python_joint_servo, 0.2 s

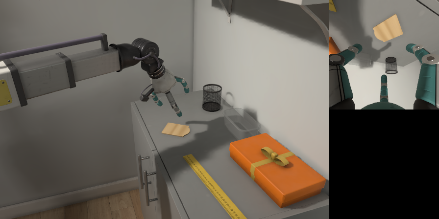R joints 71 107 122 0 -62 -63, 308 -741 935, 16 -44 -88, 97 -9 22, 110, tips 0 -63 146, 55 31 147, -55 32 147. Torso joints 672. Camera -597 -445 1430, 84 -24 -48, -29 -96 -3
arm.servo_j([1.237, 0.107, 0.122, 0.005, -1.083, -1.101])
arm.gripper.move(0.110)
arm.move_thumb(0.000, -0.063, 0.146)
arm.move_index(0.055, 0.031, 0.147)
arm.move_middle(-0.055, 0.032, 0.147)
torso.move(0.672)

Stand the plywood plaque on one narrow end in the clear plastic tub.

arm.servo_j([1.236, 0.106, 0.122, 0.005, -1.082, -1.100])
arm.gripper.move(0.111)
arm.move_index(0.055, 0.032, 0.146)
arm.move_middle(-0.055, 0.032, 0.146)
torso.move(0.644)
